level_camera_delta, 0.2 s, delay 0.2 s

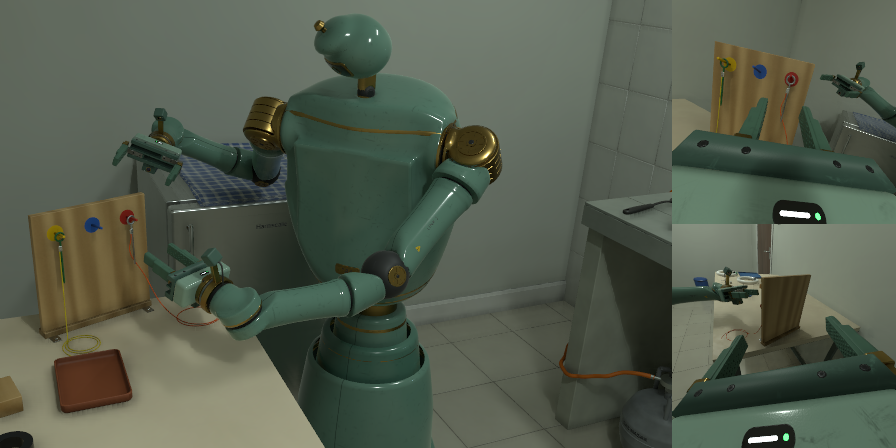R -407 483 1556, -5 13 -99, -94 -34 0, 110. L -297 546 1237, -78 -25 57, 59 -1 81, 45. Camera 703, 2 36 93, 100 -4 0

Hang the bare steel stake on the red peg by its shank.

R500500500 L512500490500500501500
